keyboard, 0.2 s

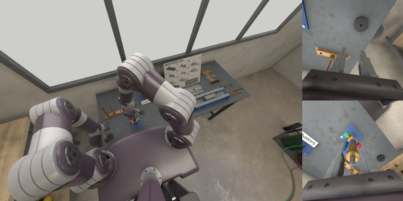R -133 702 287, 0 100 0, -24 0 -97, 44. L -346 791 211, -14 96 26, -88 0 -47, 34. Base. Camera 1726, 0 86 50, 100 0 0

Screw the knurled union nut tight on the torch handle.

R> q25
